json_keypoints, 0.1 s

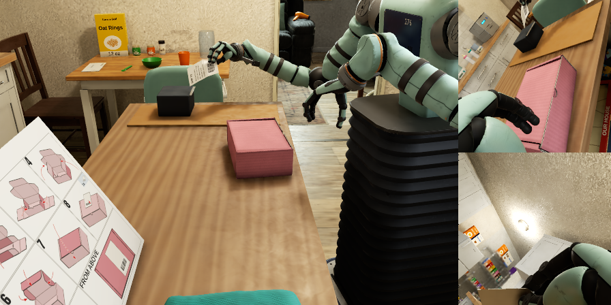R 572 -312 1042, 68 57 -47, 35 31 89, 0, tips 13 36 104, 18 44 105, 3 45 105. L 379 201 1008, 4 -4 -100, -68 73 -5, 58, tips 12 -4 104, 18 -74 105, 3 -74 105. Base. Camera 753 1077 1363, -14 -89 -42, -99 17 -2
{"right": {"points": [491.1, -380.8, 1098.1, 568.9, -315.5, 1033.5, 575.8, -309.3, 1051.2], "thumb": [13.0, 36.5, 103.7], "index": [18.1, 44.4, 105.1], "middle": [3.2, 45.2, 104.9]}, "left": {"points": [375.0, 205.9, 1127.4, 353.0, 229.4, 1005.5, 405.8, 172.7, 1009.7], "thumb": [12.4, -4.3, 104.2], "index": [17.9, -74.4, 105.0], "middle": [3.5, -74.4, 105.1]}, "base": [0.0, 0.0, 0.000]}

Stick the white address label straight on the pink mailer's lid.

{"right": {"points": [469.2, -350.5, 1122.8, 537.0, -283.2, 1049.6, 544.4, -275.2, 1066.4], "thumb": [14.1, 43.3, 101.3], "index": [17.7, 39.1, 102.7], "middle": [3.4, 42.7, 103.9]}, "left": {"points": [374.9, 206.0, 1127.4, 352.8, 229.6, 1005.5, 405.8, 172.7, 1009.7], "thumb": [12.5, -4.0, 104.1], "index": [17.9, -74.6, 105.0], "middle": [3.7, -74.3, 105.2]}, "base": [0.0, -0.1, 0.000]}
